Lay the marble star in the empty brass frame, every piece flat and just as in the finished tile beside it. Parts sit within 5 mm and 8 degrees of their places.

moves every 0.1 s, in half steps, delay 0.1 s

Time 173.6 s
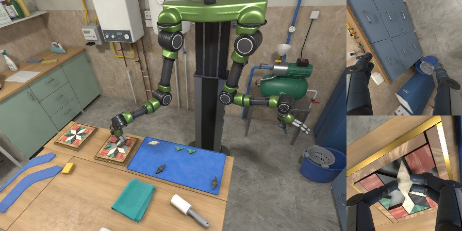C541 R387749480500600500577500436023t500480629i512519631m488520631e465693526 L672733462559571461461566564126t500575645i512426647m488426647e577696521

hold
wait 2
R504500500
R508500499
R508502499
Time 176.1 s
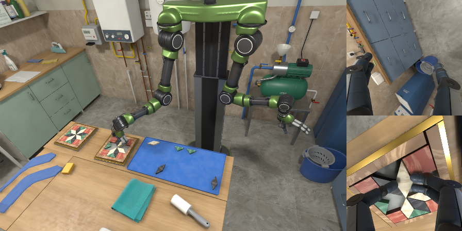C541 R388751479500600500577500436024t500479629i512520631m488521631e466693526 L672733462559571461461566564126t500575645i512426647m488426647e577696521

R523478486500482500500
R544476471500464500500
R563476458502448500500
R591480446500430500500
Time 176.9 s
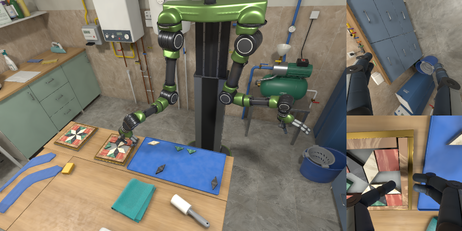C541 R408746468500600501598500482032t500475629i512524631m488524631e477696532 L672733462559571462461566564126t500575645i512426647m488426647e577696521

R659500455498414500500
R662500463498418500500
R665500473500420498500
R665500483500422498500
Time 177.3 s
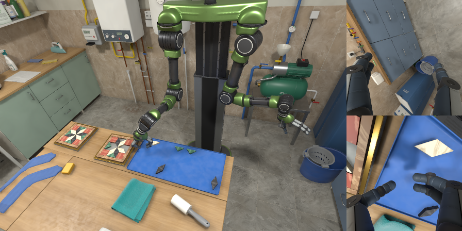C541 R437746459499600500593501536032t500475629i512524631m488524631e488698545 L672733462559571462461566564126t500575645i512426647m488426647e577696521

R666500493500422498500
R667502503498422498500
R663506513498422498500
R650516520500428496500
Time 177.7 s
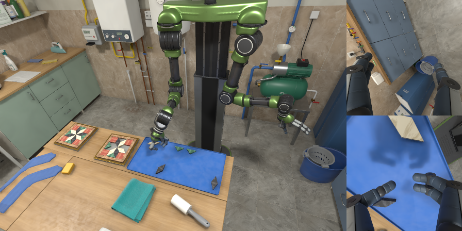C541 R460746457498600500573501569032t500475629i512524631m488524631e490698553 L672733462559571462461566564126t500575645i512426647m488426647e577696521

R628526526500436496500
R596530524500450496500
R567528520500464498500
R539526511
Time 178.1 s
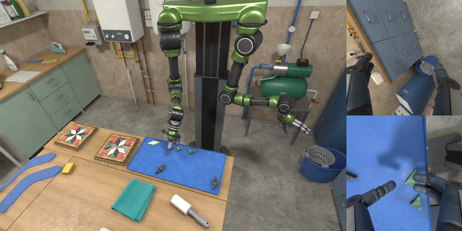C541 R482749460499600500542500591032t500475629i512524631m488524631e488697562 L672733462559571461461566564126t500575645i512426647m488426647e577696521

R518522507
R506516504500498498500
hold
hold
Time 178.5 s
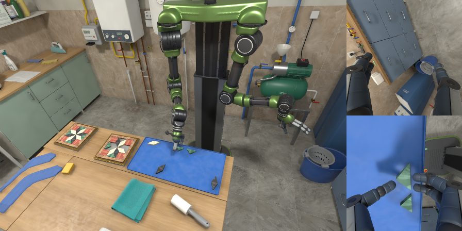C541 R487753462499600500534500594032t500475629i512524631m488524631e487696564 L672733462559571461461566564126t500575645i512426647m488426647e577696521

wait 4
R498500500
hold
hold
hold
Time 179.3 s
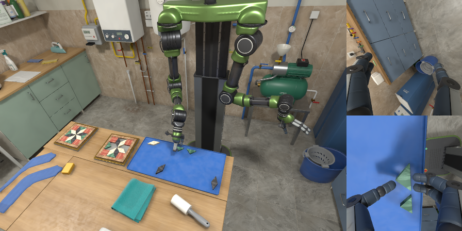C541 R487753461500600500534500594032t500475629i512524631m488524631e487696564 L672733462559571461461566564126t500575645i512426647m488426647e577696521

R498508500
R498516500
R498516500500502500500
hold
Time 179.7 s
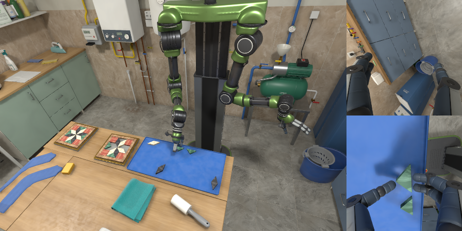C541 R487755461500600500534500594032t500475629i512524631m488524631e487696564 L672733462559571461461566564126t500575645i512426647m488426647e577696521

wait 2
R500500502
hold
Rt500505500i500494499m500494499
hold
Rt500505500
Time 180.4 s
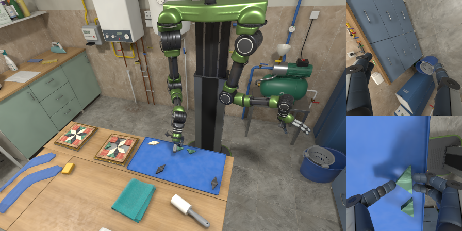C541 R487756461500600500535500594030t500476629i512523631m488523631e487696564 L672733462559571461461566564126t500575645i512426647m488426647e577696521

Rt500500501i500499500m500499500
Rt500503499i500498499m500498499
Rt500504498i500497499m500497499
R500498502t500505497i500496498m500496498
R500494502t500505498i500495498m500495498
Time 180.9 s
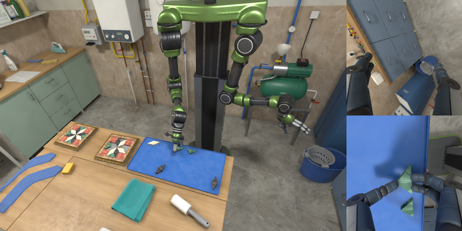C541 R487756461500600500535500594023t500480629i512520631m488520631e487696564 L672733462559571461461566564126t500575645i512426647m488426647e577696521

R500484500
R500472500t500506497i500494498m500494498
R492466499500502500500t500507497
R480466497500508500500t500508496
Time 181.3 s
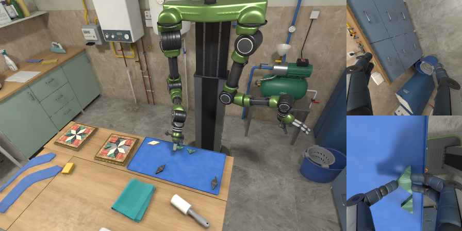C541 R487753461500600500535500594023t500480629i512520631m488520631e487696564 L672733462559571461461566564126t500575645i512426647m488426647e577696521

R457470493500520500500i500493497m500493497
R429470487500534500500
R399472483500546500500
R373478482500558500500
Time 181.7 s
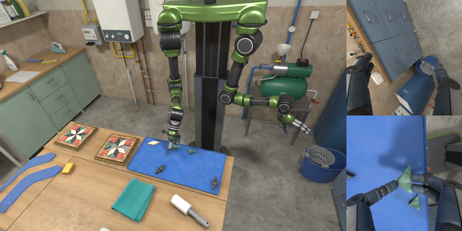C541 R479748460500600500546500589023t500480629i512520631m488520631e488697562 L672733462559571461461566564126t500575645i512426647m488426647e577696521

R353488486500566500500
R343494490500570502500
R339498497500570502500
R338498505500572502500
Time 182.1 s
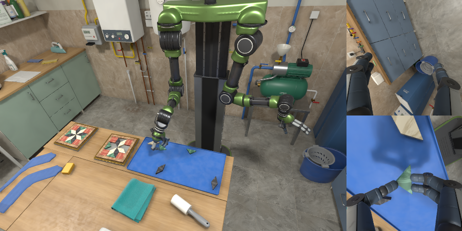C541 R456746457501600500575499567023t500480629i512520631m488520631e490698553 L672733462559571461461566564126t500575645i512426647m488426647e577696521

R338498511500574502500
R339498517500576502500
R339498523500578502500
R342498529500580502500
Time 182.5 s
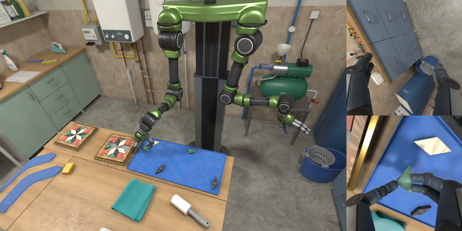C541 R426746459501600500597499525023t500480629i512520631m488520631e484697539 L672733462559571461461566564126t500575645i512426647m488426647e577696521

R350500532502578502500
R364504533502572502500
R390508531502562502500
R420508525500548502500
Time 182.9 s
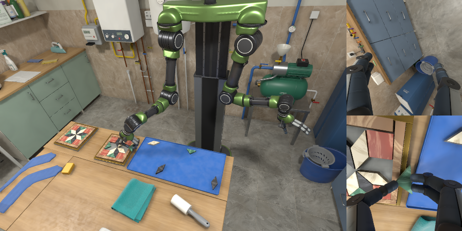C541 R403747464501600500599499484023t500480629i512520631m488520631e474695528 L672733462559571461461566564126t500575645i512426647m488426647e577696521

R449510517500532502500
R475512510
R490512505
hold
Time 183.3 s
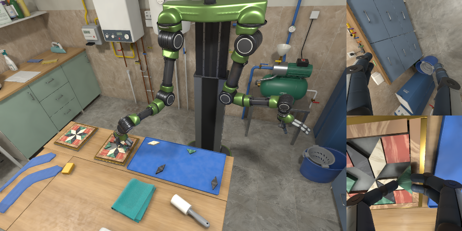C541 R397749466500600500595500470023t500480629i512520631m488520631e470694526 L672733462559571461461566564126t500575645i512426647m488426647e577696521

hold
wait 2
R502500502
R504500504500502500500
R504502504
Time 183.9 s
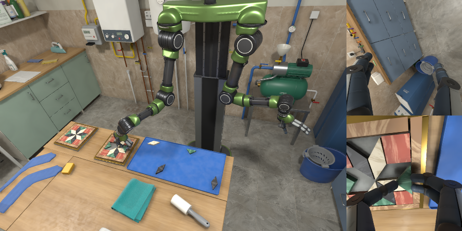C541 R397749466500600500595500470023t500480629i512520631m488520631e470694525 L672733462559571461461566564126t500575645i512426647m488426647e577696521

hold
R502506502
R500510502
R500514502
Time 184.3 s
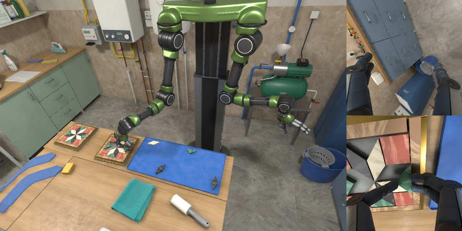C541 R397751466500600500595500469023t500480629i512520631m488520631e470694526 L672733462559571461461566564126t500575645i512426647m488426647e577696521

R500512502
R500508500
R502504500
hold
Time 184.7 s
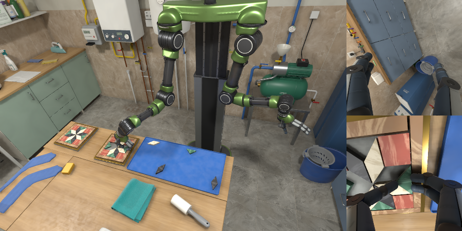C541 R397752466500600500595500469023t500480629i512520631m488520631e470694525 L672733462559571461461566564126t500575645i512426647m488426647e577696521

R502500500
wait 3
R500496502t500504498i500496499m500496499
R500492502t500499500i500499500m500499500
R500486502t500498500i500502500m500502500
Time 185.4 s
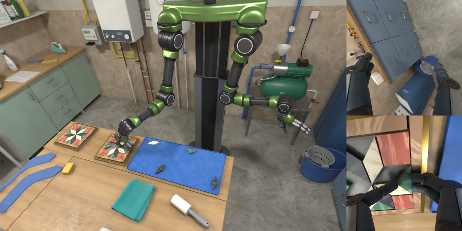C541 R397753466500600500595500469023t500480629i512519631m488520631e470694525 L672733462559571461461566564126t500575645i512426647m488426647e577696521

R504480502t500497500i500503500m500503500
R516478499500494500500t500497500i500505500m500504500
R534478498500486500500t500497500i500503500
R564476496500474500500
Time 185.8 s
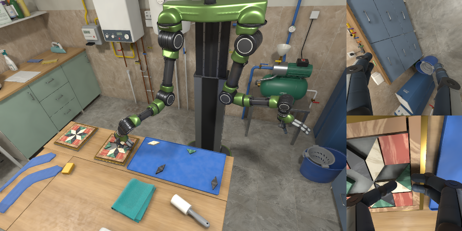C541 R398750465500600500596500471029t500477629i512523631m488522631e471694526 L672733462559571461461566564126t500575645i512426647m488426647e577696521

R596476494500464500500
R627480488500450500500
R649488486500442500500
R663494485500434500500
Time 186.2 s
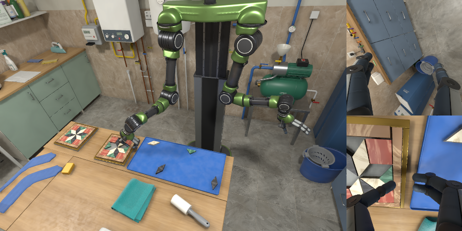C541 R414746464500600500600500492031t500475629i512523631m488523631e481697535 L672733462559571462461566564126t500575645i512426647m488426647e577696521

R667498485498432500500
R669498485498432498500
R669500485500432498500
R669500485500432498500
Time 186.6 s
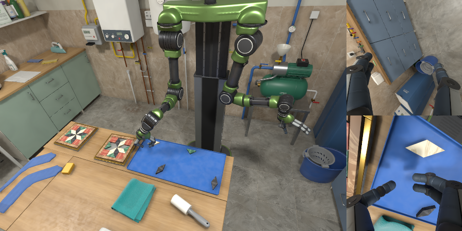C541 R438746461499600500597501525031t500475629i512523631m488523631e488698545 L672733462559571462461566564126t500575645i512426647m488426647e577696521

R669500483500432498500
R671500485500432498500
R671500485500432498500
R671500483500432498500
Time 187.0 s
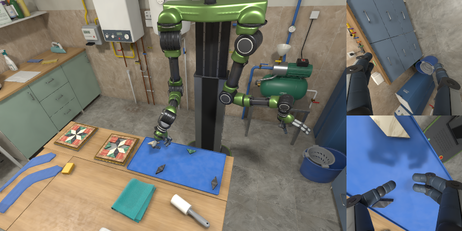C541 R465746458499600500580501560031t500475629i512523631m488523631e489698554 L672733462559571462461566564126t500575645i512426647m488426647e577696521

R667504485500434496500
R653516486500440496500
R633526487500446496500
R602530489500460498500
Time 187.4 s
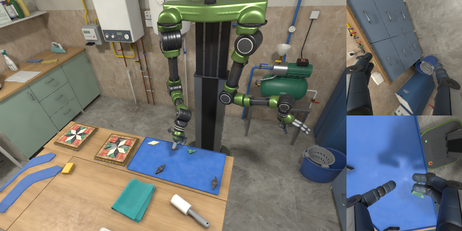C541 R492746456499600500553501585031t500475629i512523631m488523631e487697555 L672733462559571462461566564126t500575645i512426647m488426647e577696521

R572530493500472498500
R540526495500484498500
R518522499
R506514500
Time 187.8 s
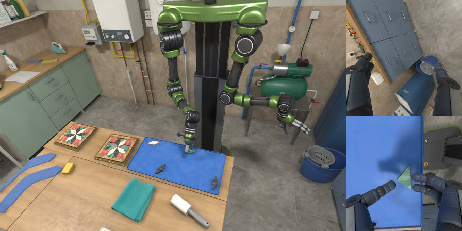C541 R506751454499600500536500593031t500475629i512523631m488523631e486698553 L672733462559571462461566564126t500575645i512426647m488426647e577696521

hold
hold
hold
R498508502
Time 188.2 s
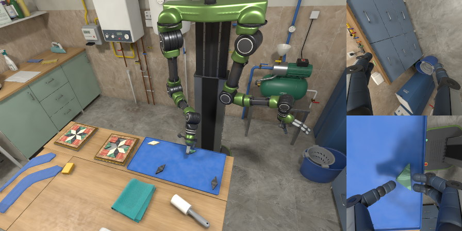C541 R507753454500600500534500594031t500475629i512523631m488523631e486698553 L672733462559571461461566564126t500575645i512426647m488426647e577696521

R498518502500498500500
hold
R500510502
hold
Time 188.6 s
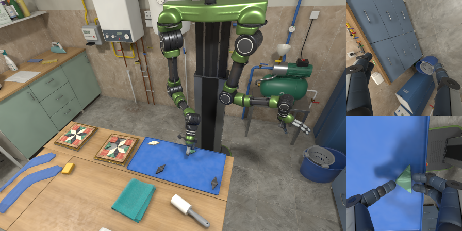C541 R507755454500600500534500594031t500475629i512523631m488523631e486698553 L672733462559571461461566564126t500575645i512426647m488426647e577696521

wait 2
Rt500505500i500494499m500494499
hold
Rt500505500m500495500
Rt500501500i500499500m500499500
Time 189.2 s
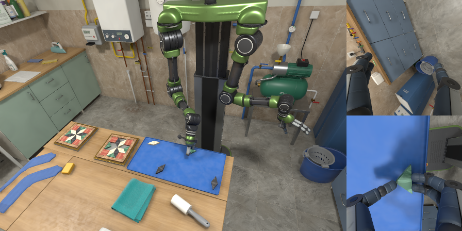C541 R507756454500600500534500594025t500478629i512520631m488520631e486698553 L672733462559571461461566564126t500575645i512426647m488426647e577696521

Rt500503499i500498499m500498499
Rt500504498i500497498m500497498
R498498500t500505497i500495498m500495498
R498494500t500505497
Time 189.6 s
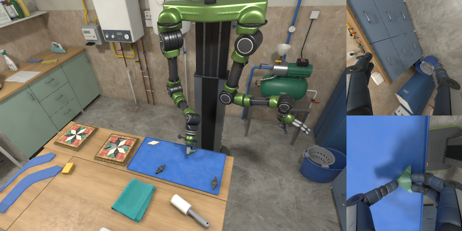C541 R507756454500600500534500594023t500480629i512520631m488520631e486698553 L672733462559571461461566564126t500575645i512426647m488426647e577696521

R500484500t500506497
R500472502t500507497i500494498m500494498
R496468502498504500500
R490472505498512500500
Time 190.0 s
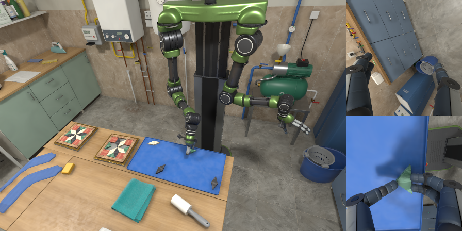C541 R507754454500600500534500594023t500480629i512519631m488519631e486698553 L672733462559571462461566564126t500575645i512426647m488426647e577696521

R480478507500528500500t500509496i500493497m500493497
R469480510500546498500
R457478513500564498500
R447478516500578500500
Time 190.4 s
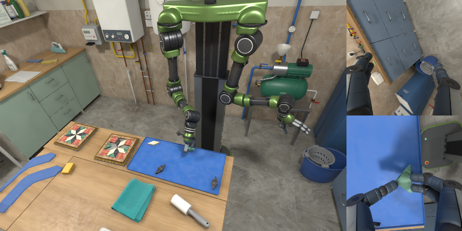C541 R504750455500600500545500589023t500480629i512519631m488519631e486698553 L672733462559571461461566564126t500575645i512426647m488426647e577696521

R441480518500588500500
R437484518500592500500
R435490518500594500500
R435494518502594502500
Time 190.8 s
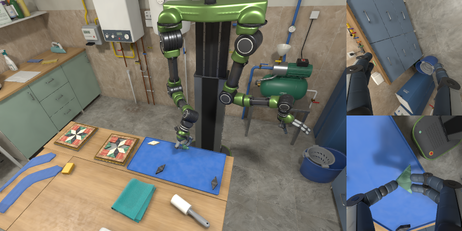C541 R495746457501600499581500559023t500480629i512519631m488519631e487698551 L672733462559571461461566564126t500575645i512426647m488426647e577696521

R435498518502594502500
R435498520502594500500
R435500520500594500500
R435498518500594500500
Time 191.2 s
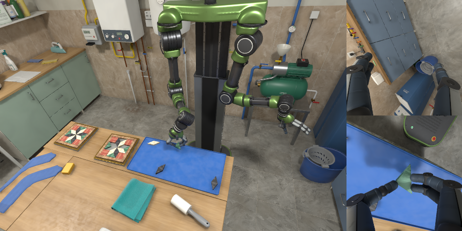C541 R485746460501600500600500509023t500480629i512519631m488519631e488698547 L672733462559571461461566564126t500575645i512426647m488426647e577696521

R430492509490590499500
R421480491472584500500
R415472482458580499500
R410470478452580499500
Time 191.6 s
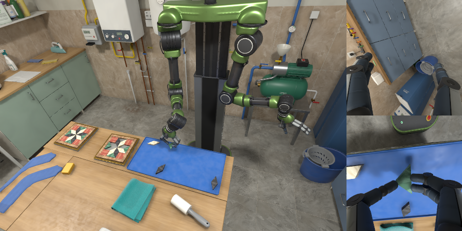C541 R473745461500600494591497459023t500480629i512519631m488519631e488698543 L672733462559571461461566564126t500575645i512426647m488426647e577696521

R411472482454580495500
R413474486455582491500
R417476489457582489500
R421478493457584485500
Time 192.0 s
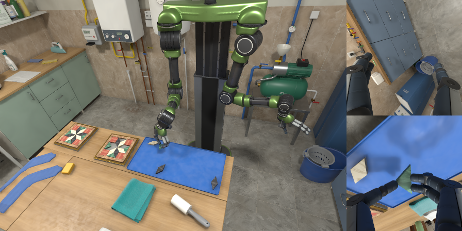C541 R459740457494595469563480425023t500480629i512519631m488519631e488698545 L672733462559571461461566564126t500575645i512426647m488426647e577696521

R424480497459584483500
R428482501463584480500
R430484505464584478500
R434486506468584476500
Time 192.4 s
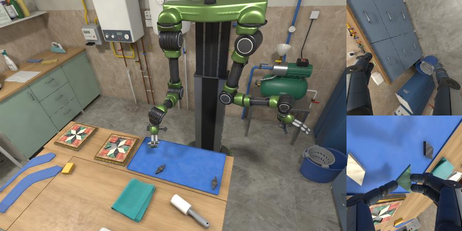C541 R446737455483587453521456412023t500480629i512519631m488519631e488698545 L672733462559571461461566564126t500575645i512426647m488426647e577696521

R437490510470586474500
R439492512472586470500
R443496516476586468500
R445498520478584465500
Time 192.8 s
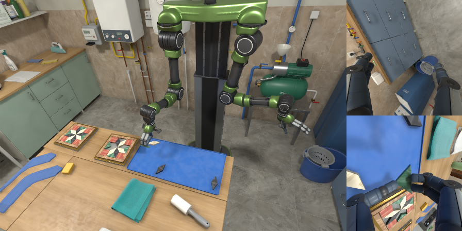C541 R435735456471581449472442423023t500480629i512519631m488519631e487698544 L672733462559571461461566564126t500575645i512426647m488426647e577696521

R448502526482584463500
R450506529486584463500
R452510531489584461500
R454512535493584458500
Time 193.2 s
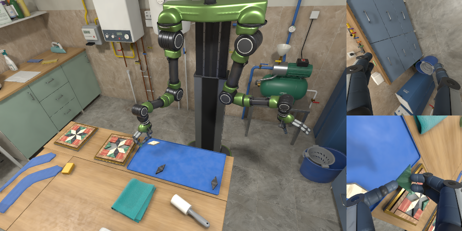C541 R426736459465582456430445454023t500480629i512519631m488519631e485698542 L672733462559571461461566564126t500575645i512426647m488426647e577696521

R456516539497584456500
R459518543501582454500
R459520547505582452500
R461522551511580451500
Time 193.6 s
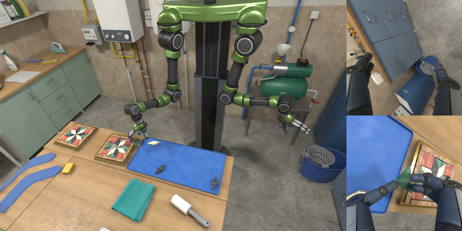C541 R418739466469591472405468501023t500480629i512519631m488519631e480697539 L672733462559571461461566564126t500575645i512426647m488426647e577696521

R464526557517578451500
R468530562523574448500
R466528560523576454500
R459520551518580465500
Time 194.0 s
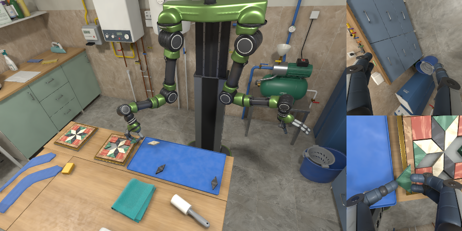C541 R412744476489599491409493541023t500480629i512519631m488519631e472696536 L672733462559571461461566564126t500575645i512426647m488426647e577696521

R452512539511586479500
R444504530503590490500
R441502524500592496500
R439500520500594500500
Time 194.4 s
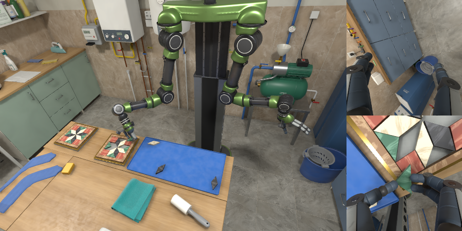C541 R405746482500600500433500575023t500480629i512519631m488519631e469695536 L672733462559571461461566564126t500575645i512426647m488426647e577696521

R439502518500594500500
R437504518500594502500
R441504518498590502500
R447506518498582502500
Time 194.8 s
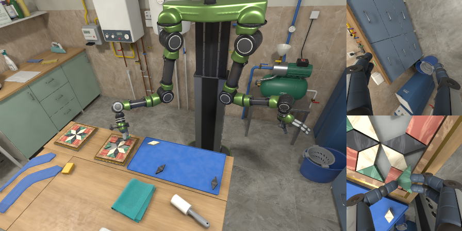C541 R395747485501600500481500598023t500480629i512519631m488519631e469696538 L672733462559571461461566564126t500575645i512426647m488426647e577696521

R457504513498568502500
R467504510500552500500
R478504507500534500500
R488508505
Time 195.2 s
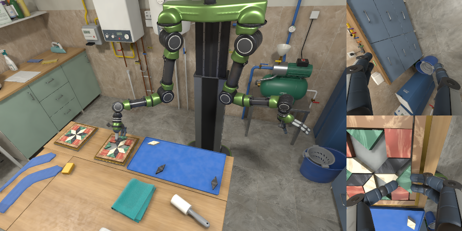C541 R387748487500600500523500597023t500480629i512519631m488519631e470696539 L672733462559571461461566564126t500575645i512426647m488426647e577696521

R496510504
hold
R502502502500500502500
hold
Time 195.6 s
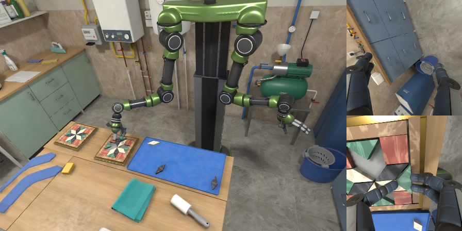C541 R385749487500600500530500595023t500480629i512519631m488519631e469696538 L672733462559571461461566564126t500575645i512426647m488426647e577696521

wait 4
R502498502
hold
hold
R504498502
hold
